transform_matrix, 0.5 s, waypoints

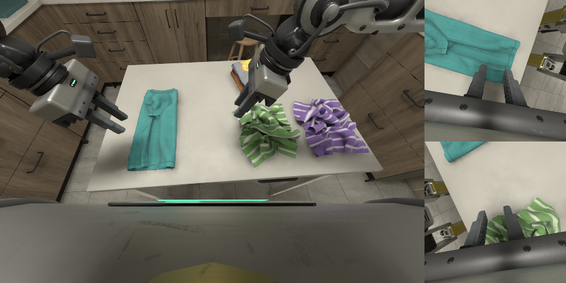R 345 -69 996, -1 35 -94, 99 -13 -5, 29. L 300 218 996, 1 -35 -94, -99 -15 5, 29. Base. Head 0 62. Camera 104 -1 1268, 47 0 -88, 0 -100 0
right matrix: 0.137 0.991 -0.007 0.345 0.928 -0.126 0.351 -0.069 0.347 -0.055 -0.936 0.996; gripper: 0.029
left matrix: 0.154 -0.988 0.006 0.300 -0.924 -0.146 -0.354 0.218 0.350 0.049 -0.935 0.996; gripper: 0.029
base: 0.000 0.000 0.000
head: -0.001 1.083

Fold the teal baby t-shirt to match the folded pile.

right matrix: 0.068 0.998 -0.007 0.285 0.926 -0.060 0.372 0.050 0.370 -0.032 -0.928 0.953
left matrix: 0.111 -0.994 0.017 0.263 -0.922 -0.110 -0.372 0.234 0.371 0.025 -0.928 0.953; gripper: 0.032
